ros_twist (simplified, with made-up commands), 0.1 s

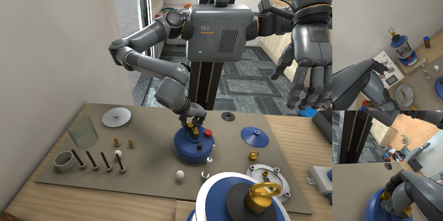R 498 -123 89, 0 0 -100, -50 87 0, 19, tips 16 27 123, 25 64 124, 6 62 124, -13 41 58. L 601 79 339, 0 0 -100, -100 0 0, 96, tips 17 13 122, 29 -106 123, 6 -107 125, -18 -107 121. Base. Camera 952 -176 562, -75 -7 -66, -8 100 -2

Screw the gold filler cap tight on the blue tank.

right_twist: {linear: {x: -0.004, y: 0.000, z: 0.000}, angular: {x: -0.02, y: 0.01, z: -1.52}}
right_gripper: {position: 0.004}
right_thumb: {thumb_x: 0.004, thumb_y: 0.021, thumb_z: -0.010}
right_index: {index_x: 0.000, index_y: -0.010, index_z: -0.005}
right_middle: {middle_x: 0.000, middle_y: -0.009, middle_z: -0.004}
right_ring: {ring_x: -0.001, ring_y: 0.008, ring_z: -0.011}
left_twist: {linear: {x: 0.000, y: 0.000, z: 0.000}, angular: {x: 0.00, y: 0.00, z: 0.00}}
left_gripper: {position: 0.096}
left_thumb: {thumb_x: 0.000, thumb_y: 0.000, thumb_z: 0.000}
left_index: {index_x: 0.000, index_y: 0.000, index_z: 0.000}
left_middle: {middle_x: 0.000, middle_y: 0.000, middle_z: 0.000}
left_ring: {ring_x: 0.000, ring_y: 0.000, ring_z: 0.000}
cmd_vel: {linear: {x: 0.000, y: 0.000}, angular: {z: 0.00}}
